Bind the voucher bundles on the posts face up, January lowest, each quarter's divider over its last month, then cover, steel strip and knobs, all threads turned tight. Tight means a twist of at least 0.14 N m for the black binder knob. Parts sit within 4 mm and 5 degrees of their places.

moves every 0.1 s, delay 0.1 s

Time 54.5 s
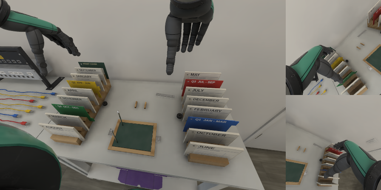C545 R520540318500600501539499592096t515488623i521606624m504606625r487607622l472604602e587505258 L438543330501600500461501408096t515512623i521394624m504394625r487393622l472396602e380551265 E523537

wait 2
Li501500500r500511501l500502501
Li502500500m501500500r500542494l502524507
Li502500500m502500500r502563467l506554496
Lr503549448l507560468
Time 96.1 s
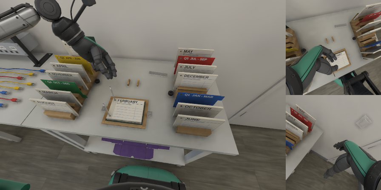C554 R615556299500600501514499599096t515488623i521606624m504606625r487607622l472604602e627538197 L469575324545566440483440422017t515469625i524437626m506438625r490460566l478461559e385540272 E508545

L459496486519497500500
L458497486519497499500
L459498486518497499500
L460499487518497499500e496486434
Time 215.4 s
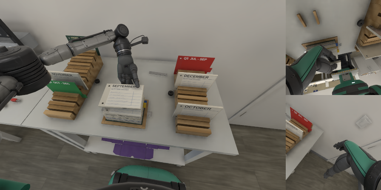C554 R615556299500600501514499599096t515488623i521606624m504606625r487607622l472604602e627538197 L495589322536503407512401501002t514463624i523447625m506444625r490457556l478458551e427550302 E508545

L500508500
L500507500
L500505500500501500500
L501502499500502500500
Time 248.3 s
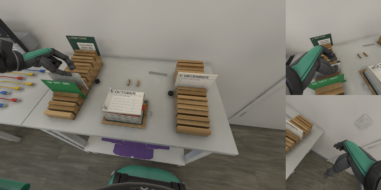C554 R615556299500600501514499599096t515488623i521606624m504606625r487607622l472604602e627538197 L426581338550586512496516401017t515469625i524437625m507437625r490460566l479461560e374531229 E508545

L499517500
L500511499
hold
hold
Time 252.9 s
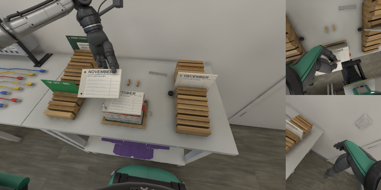C554 R615556299500600501514499599096t515488623i521606624m504606625r487607622l472604602e627538196 L477573326535539415503409459003t514462624i523445625m507444626r490457556l478459551e404540292 E508545

L527516494481500503500
L527516494482500503500
L526516494483500503500
L523515494484500503500
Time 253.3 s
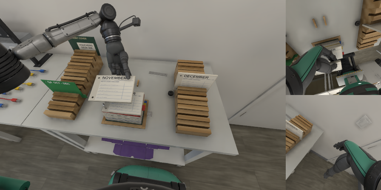C554 R615556299500600501514499599096t515488623i521606624m504606625r487607622l472604602e627538197 L488579324533516407507401485003t514462624i523446625m507444626r490457556l478459551e417545299 E508545

L519512495487500502500t503487495m499509495
L511507497492500501500
L504502499
hold
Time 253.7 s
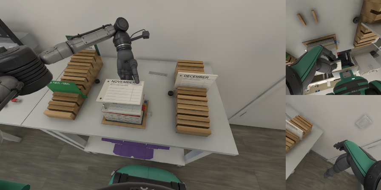C554 R615556299500600501514499599096t515488623i521606624m504606625r487607622l472604602e626538196 L495583322533502406509400501003t514462624i523446625m507444625r490457556l478459551e427550302 E508545

hold
hold
L499502500
L498505500501499499500
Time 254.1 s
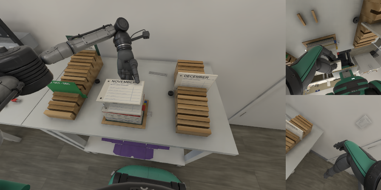C554 R615556299500600501514499599096t515488623i521606624m504606625r487607622l472604602e627538197 L495583322533502406509400501003t514462624i523446625m507444625r490457556l478459551e428550302 E508545

L498507499502499498500
L498507499
L499507499501500499500
L499507500
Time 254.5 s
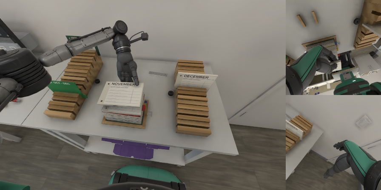C554 R615556299500600501514499599096t515488623i521606624m504606625r487607622l472604602e627538197 L494586322534503406507400499003t514462624i523446625m507444625r490457556l478459551e426551302 E508545

L500507500500499500500
L500507500
L499504500500499497500
L499501500500499494500t504486495m499509496
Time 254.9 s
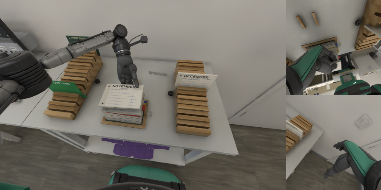C554 R615556299500600501514499599096t515488623i521606624m504606625r487607622l472604602e627538197 L494589322535503406506400499003t514462624i523446625m507444625r490457556l478459551e426553301 E508545

L499500500499499493500
L499501499499499493500
L499500500499500495500
L500500500499502497500
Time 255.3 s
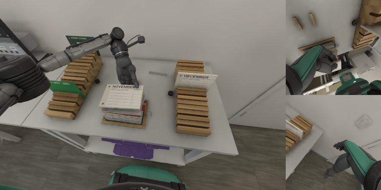C554 R615556299500600501514499599096t515488623i521606624m504606625r487607622l472604602e627538197 L494589322536499407496400500003t515462624i523445625m507445625r490457556l478459551e424555300 E508545

hold
L500500500500502499500
hold
hold
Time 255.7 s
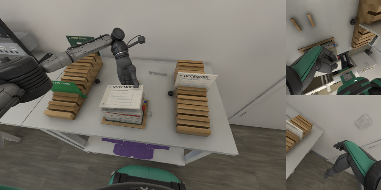C554 R615556299500600501514499599096t515488623i521606624m504606625r487607622l472604602e627538197 L494589322534498406494400500003t515462624i523445625m507445625r490457556l478459551e425555300 E508545

hold
L499500499500499499500
L500500499500498499500
L500500499499497499500
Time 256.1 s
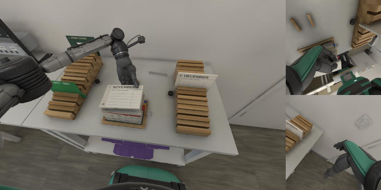C554 R615556299500600501514499599096t515488623i521606624m504606625r487607622l472604602e626538197 L494589322534497406493400500003t515462624i523445625m507445625r490457556l478459551e425555300 E508545

L500499500499498498500e496498499
L500499500500500497500
L500499500500502497500
L501500500499503497500t502486495
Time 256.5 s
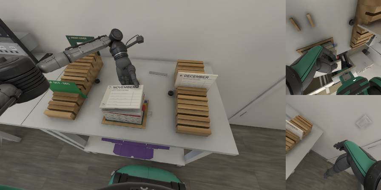C554 R615556299500600501514499599096t515488623i521606624m504606625r487607622l472604602e627538197 L494589322536496407490401500003t515462624i523445625m507445625r490457556l478459551e424555300 E508545

L501500500499503497500
hold
L500499499500499500500
hold
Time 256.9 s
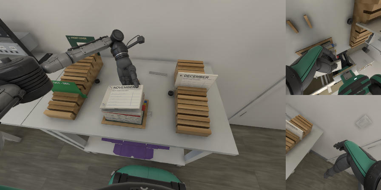C554 R615556299500600501514499599096t515488623i521606624m504606625r487607622l472604602e627538196 L494589322533494406487401502002t515462624i523445625m507445625r490457556l478459551e425556300 E508545

hold
hold
L500500500500500498500t502490497i500503499m499506498
L500500500500500497500t502492498i500502499m499505498
L500500500499500497500t501494499i500501500m499504499
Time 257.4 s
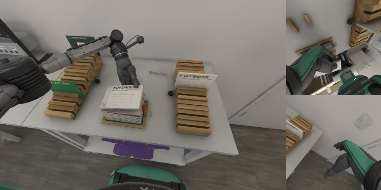C554 R615556299500600501514499599096t515488623i521606624m504606625r487607622l472604602e627538197 L494589322534494406486401501003t515463624i523445625m506445625r490457556l478459551e424556300 E508545

L500500500499500498500t501495499i499500500m500503499r500501501l501500501
Lr500501502l501501502
Lt501496499m500502499r500501503
Li501500500r500501503l500501502
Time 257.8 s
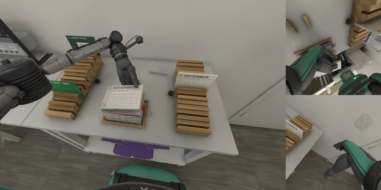C554 R615556299500600501514499599096t515488623i521606624m504606625r487607622l472604602e627538197 L494589322533492406483402502004t515464625i523445625m506445626r490458557l479459552e425557299 E508545

Lr500501503l500501502
L501500503501500499500t501497499l500500502
L503499522508500498500r500500502
L506496539515500498500t501498499m500502499r500500501
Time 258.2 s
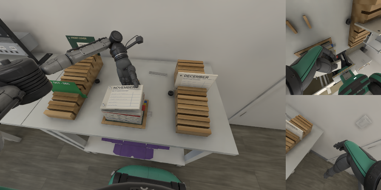C554 R615556299500600501514499599096t515488623i521606624m504606625r487607622l472604602e627538197 L494589323533493406482402502005t515464625i524444625m506444626r490459561l478460555e425557300 E508545

L509490531518499499500t500499500m500501500r500500499
L510485511519498499500t499504500i500497500m500495500r500501501l500501501
L509480499519497499500t500508500i500493500m500491500r500500502l500500502
L510479496519497498500r500500502l500500502e475485495
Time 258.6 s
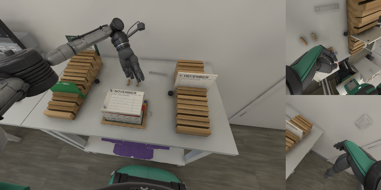C554 R615556299500600501514499599096t515488623i521606624m504606625r487607622l472604602e626538196 L497587333534514407480404479004t515463624i524444625m506444625r490459561l478460556e428552302 E508545

L512481497519497498500r500500502
L515482497519497499500r500500502l501500501
L518483498518497499500r500500502
L519485498517498499500l500500501
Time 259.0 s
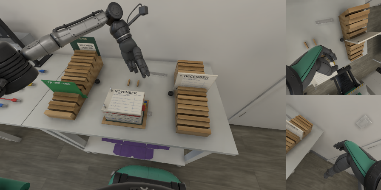C554 R615556299500600501514499599096t515488623i521606624m504606625r487607622l472604602e627538197 L503580333538538416480414452017t515469624i524437625m506437625r490459564l478460558e420546300 E508545

L512490498511498499500r500501501
Ll500501501
hold
hold
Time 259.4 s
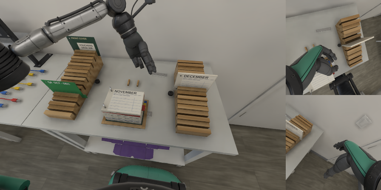C554 R615556299500600501514499599096t515488623i521606624m504606625r487607622l472604602e626538197 L508576332541551424481424438018t515470624i524437625m506437625r490460566l478460559e418544300 E508545

hold
L513495499507499500500
L526491499514498500500
L534489498518498500500
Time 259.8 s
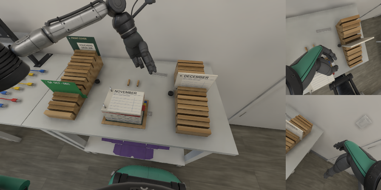C554 R615556299500600501514499599096t515488623i521606624m504606625r487607622l472604602e627538196 L510575333542553426481425436018t515470624i524437625m506437625r490460566l478461559e418544300 E508545

L536490497519497499500e510488505
L536490497519497499500e511487505
L536490497519497499500e515488506
L536491497519496499500e518489506
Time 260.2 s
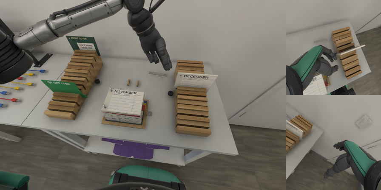C554 R615556299500600501514499599096t515488623i521606624m504606625r487607622l472604602e626538197 L524572333544570444484445418018t515470624i524437625m506437625r490460566l478461559e423539302 E508545

L537491497519496498500e520489506
L537492497518497498500
L536494496518497499500
L535498496519497499500
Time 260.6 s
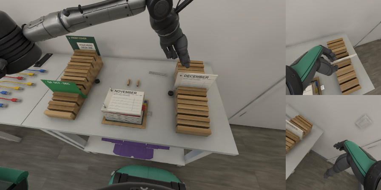C554 R615556299500600501514499599096t515488623i521606624m504606625r487607622l472604602e627538197 L540568332548581467487469406018t515470624i524437625m506437625r490460566l478461559e431534305 E508545

L534504495519496499500
L534511494519496499500
L532516493518497499500e531501501
L528517494516497499500e529503500
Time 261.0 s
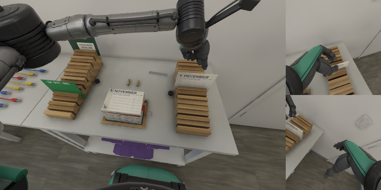C554 R615556299500600501514499599096t515488623i521606624m504606625r487607622l472604602e627538197 L555570331549587492492495400018t515470624i524437625m506437625r490460566l478461559e444533306 E508545

L523514495514498498500e525505499
L513509496509499499500
L504503499
hold
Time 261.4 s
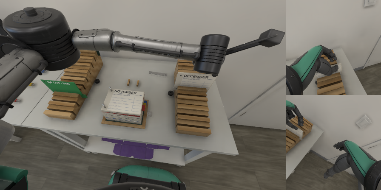C554 R615556299500600501514499599096t515488623i521606624m504606625r487607622l472604602e626538197 L564576330550586510495514401018t515470624i524437625m506437625r490460566l478461559e453534306 E508545

hold
hold
hold
L500507500
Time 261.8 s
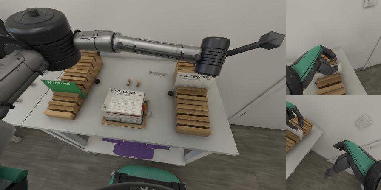C554 R615556299500600501514499599096t515488623i521606624m504606625r487607622l472604602e627538197 L564576330550586510495515401018t515470624i524437625m506437625r490460566l478461559e454534306 E508545

L501514500500499500500
L501518499
L500516499
L500510500
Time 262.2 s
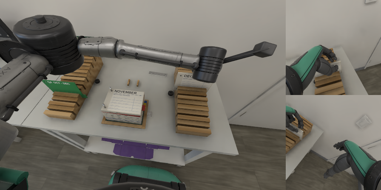C554 R615556299500600501514499599096t515488623i521606624m504606625r487607622l472604602e626538197 L565582330550586511496515401018t515470624i524437625m506437625r490460566l478461559e454537306 E508545

L500503500
hold
Lt500498500i500502500m500502500
Lt500496500i500505500m500505500
L500500500
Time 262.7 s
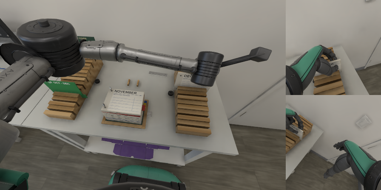C554 R615556299500600501514499599096t515488623i521606624m504606625r487607622l472604602e627538197 L565584330550586511496515401017t515469624i524438625m506437625r490460566l478461559e455539306 E508545

Lt500497500i500505500m500505500
Lt499497500i500505500m500505500
Lt499497500i500505500m500505500
Lt500497501i499501500m500500499
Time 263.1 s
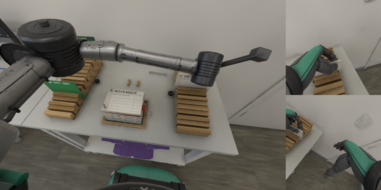C554 R615556299500600501514499599096t515488623i521606624m504606625r487607622l472604602e627538197 L565584330550586511496515401007t515465624i524444626m506443626r490460566l478461559e455539306 E508545

Lt501500500i499502499m500501499
Lt501495498i499504498m500504498
Lt501490496i499507498m500507498r500500497l501500497
Lt501487495i498508497m499508497
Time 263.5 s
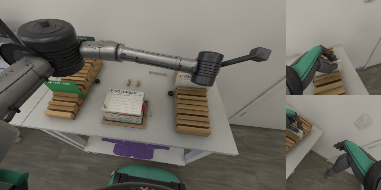C554 R615556299500600501514499599096t515488623i521606624m504606625r487607622l472604602e626538197 L565584330550586511496515401004t515463624i524445625m506444625r490460566l478461559e455539306 E508545

Lm499507497r500500497
Li498508497m499507497r500500497l501499498
Ll501499498
Lr500500497l500500498
L499500499r500500497l500500498
L499498499
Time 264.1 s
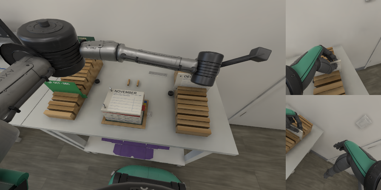C554 R615556299500600501514499599096t515488623i521606624m504606625r487607622l472604602e626538196 L565584330550586511496515401003t515463624i524446625m506445625r490460560l479460554e455539306 E508545

L499486499r500499498l500499498e499491500
L499473500499500500500e499484500
L500463500495500500500e499481500
L499465501490500502500t501487496r499499499l500499499e499484500
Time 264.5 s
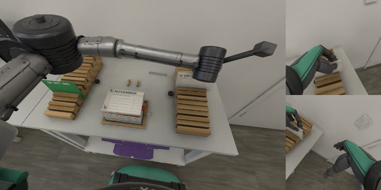C554 R615556299500600501514499599096t515488623i521606624m504606625r487607622l472604602e626538196 L564579330550586510496514401003t515463624i524446625m506445626r491460558l479459552e454536306 E508545

L498469503485500503500e500486500
L495473504482500503500e499490500
L488480502481500503500i499506498r500498499e495494500
L481487500481500503500e489496500
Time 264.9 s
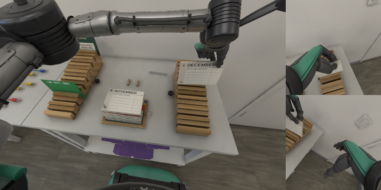C554 R615556299500600501514499599096t515488623i521606624m504606625r487607622l472604602e626538196 L563566330548588493496495400003t514463624i524447625m506445626r490459557l478459551e454530306 E508545

L474495499481500503500e485502501
L470501499481501503500e480507501
L466504499480501504500
L465505499480500504500
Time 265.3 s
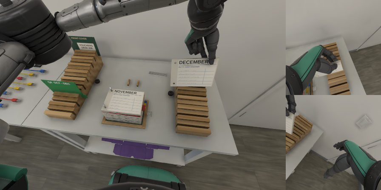C554 R615556299500600501514499599096t515488623i521606624m504606625r487607622l472604602e627538197 L554563329544584469496468405003t514463624i524447625m506445626r490457556l478458551e448531306 E508545

L465506498481500504500
L465506498481500504500
L465506498481500504500
L466507498480500503500
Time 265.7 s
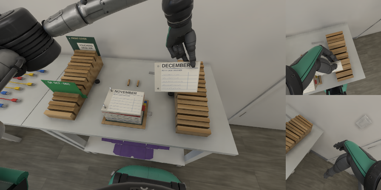C554 R615556299500600501514499599096t515488623i521606624m504606625r487607622l472604602e627538197 L539565327540575447498443418003t514463624i524447625m506445626r490457556l478458551e440535306 E508545

L467509498480501503500
L468510498480501504500t503486495m500508495
L469511498481501504500
L469512498481500504500e490508498
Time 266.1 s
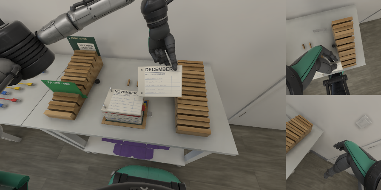C554 R615556299500600501514499599096t515488623i521606624m504606625r487607622l472604602e627538197 L525568326537558428500422438003t514463624i524447625m506445626r490457556l478458551e434540305 E508545

L470515498481500504500e491509497
L471515498481500504500e493511497
L471516497481501503500e495512497
L471517497480501503500
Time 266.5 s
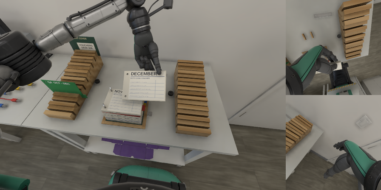C554 R615556299500600501514499599096t515488623i521606624m504606625r487607622l472604602e627538196 L512573324535538414504408461003t514463624i524447625m507444625r490457556l478458551e430544304 E508545

L472517497480501503500
L473518497481500504500e497505499
L475516497483500504500e497499500
L479512498487500503500e499498501
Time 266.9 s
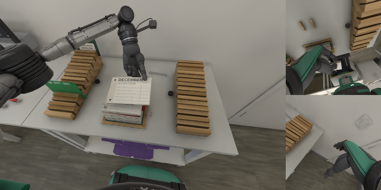C554 R615556299500600501514499599096t515488623i521606624m504606625r487607622l472604602e627538197 L500580323533514407508401488003t514463624i524447625m507444625r490457556l478458551e428549303 E508545

L488506499492501501500e501499500
hold
hold
hold
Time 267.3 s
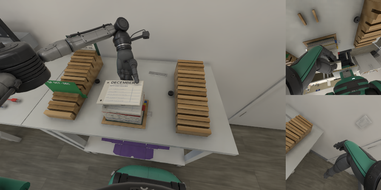C554 R615556299500600501514499599096t515488623i521606624m504606625r487607622l472604602e627538197 L495583322532502405510400501003t514463624i524447625m507444625r490457556l478458551e428548303 E508545

hold
hold
L500503500500500501500t504486495i499504498m499509496
L500507500499500502500
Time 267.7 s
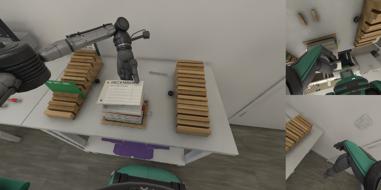C554 R615556299500600501514499599096t515488623i521606624m504606625r487607622l472604602e627538197 L495583322532502405510400501002t514463624i524447625m507444625r490457556l478458551e428548303 E508545

L499508500499500503500
L499508500499500502500
L499507500
L500506500
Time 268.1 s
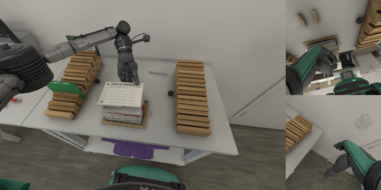C554 R615556299500600501514499599096t515488623i521606624m504606625r487607622l472604602e627538197 L494586322532502405513401502003t514463624i524447625m506444625r490457556l478458551e429549303 E508545

L500503500499500497500
L500501500499499494500
L499501500499499493500
L498500500499499493500
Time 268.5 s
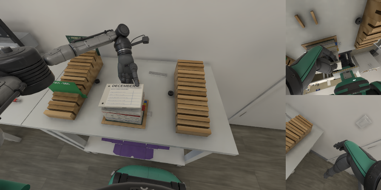C554 R615556299500600501514499599096t515488623i521606624m504606625r487607622l472604602e626538197 L494587322533499406507400503003t515463624i524447625m506444625r490457556l478458551e429551302 E508545

L499500500499500495500
L500499500500501498500
L501500499500502499500
hold
